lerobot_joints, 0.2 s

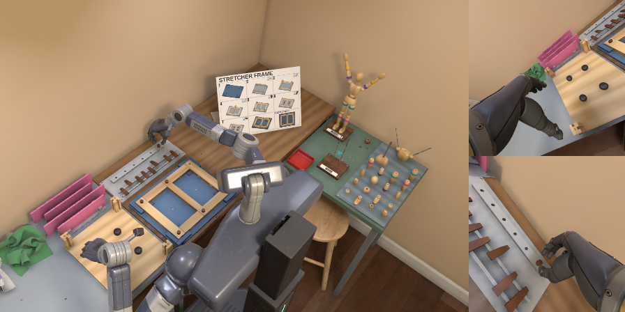R joints 31 76 -69 42 75 -57 -17, 716 -260 43, 0 0 -100, 93 37 0, 23, tips 15 28 124, 23 66 126, 6 66 125, -10 41 66, -21 40 59. L joints -99 -67 140 129 76 -112 27, 348 321 203, 0 0 -100, -100 0 0, 96, tips 15 12 123, 21 -106 124, 4 -106 125, -13 -107 122, -28 -104 102. Torso joints 499. Base. Camera -335 659 1571, 37 -54 -76, -76 -64 9
{"right_j1.pos": 30.7, "right_j2.pos": 76.0, "right_j3.pos": -69.0, "right_j4.pos": 41.6, "right_j5.pos": 75.0, "right_j6.pos": -57.0, "right_j7.pos": -16.9, "right_grip.pos": 24, "right_thumb_x.pos": 14.6, "right_thumb_y.pos": 27.7, "right_thumb_z.pos": 124.3, "right_index_x.pos": 23.4, "right_index_y.pos": 66.2, "right_index_z.pos": 125.6, "right_middle_x.pos": 6.1, "right_middle_y.pos": 66.1, "right_middle_z.pos": 125.4, "right_ring_x.pos": -9.8, "right_ring_y.pos": 40.6, "right_ring_z.pos": 65.8, "right_little_x.pos": -21.1, "right_little_y.pos": 39.5, "right_little_z.pos": 59.1, "left_j1.pos": -99.4, "left_j2.pos": -66.6, "left_j3.pos": 140.0, "left_j4.pos": 129.0, "left_j5.pos": 76.2, "left_j6.pos": -111.8, "left_j7.pos": 26.8, "left_grip.pos": 100, "left_thumb_x.pos": 15.0, "left_thumb_y.pos": 12.0, "left_thumb_z.pos": 123.1, "left_index_x.pos": 21.1, "left_index_y.pos": -105.7, "left_index_z.pos": 124.2, "left_middle_x.pos": 4.0, "left_middle_y.pos": -106.2, "left_middle_z.pos": 125.3, "left_ring_x.pos": -12.5, "left_ring_y.pos": -106.9, "left_ring_z.pos": 121.5, "left_little_x.pos": -28.1, "left_little_y.pos": -104.4, "left_little_z.pos": 102.2, "t1.pos": 499.4, "forward.pos": 0.0, "left.pos": 0.0, "turn_left.pos": 0.0}

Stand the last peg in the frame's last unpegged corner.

{"right_j1.pos": 30.3, "right_j2.pos": 74.9, "right_j3.pos": -69.0, "right_j4.pos": 41.1, "right_j5.pos": 74.6, "right_j6.pos": -56.0, "right_j7.pos": -17.3, "right_grip.pos": 25, "right_thumb_x.pos": 14.7, "right_thumb_y.pos": 27.7, "right_thumb_z.pos": 124.3, "right_index_x.pos": 23.3, "right_index_y.pos": 66.7, "right_index_z.pos": 125.6, "right_middle_x.pos": 6.1, "right_middle_y.pos": 66.3, "right_middle_z.pos": 125.4, "right_ring_x.pos": -9.9, "right_ring_y.pos": 40.6, "right_ring_z.pos": 65.9, "right_little_x.pos": -20.9, "right_little_y.pos": 39.5, "right_little_z.pos": 59.2, "left_j1.pos": -99.4, "left_j2.pos": -66.6, "left_j3.pos": 139.9, "left_j4.pos": 129.0, "left_j5.pos": 76.2, "left_j6.pos": -111.8, "left_j7.pos": 26.8, "left_grip.pos": 100, "left_thumb_x.pos": 15.0, "left_thumb_y.pos": 12.0, "left_thumb_z.pos": 123.1, "left_index_x.pos": 21.1, "left_index_y.pos": -105.7, "left_index_z.pos": 124.2, "left_middle_x.pos": 4.0, "left_middle_y.pos": -106.2, "left_middle_z.pos": 125.3, "left_ring_x.pos": -12.5, "left_ring_y.pos": -106.9, "left_ring_z.pos": 121.5, "left_little_x.pos": -28.1, "left_little_y.pos": -104.4, "left_little_z.pos": 102.2, "t1.pos": 499.4, "forward.pos": 0.0, "left.pos": -0.1, "turn_left.pos": 0.0}
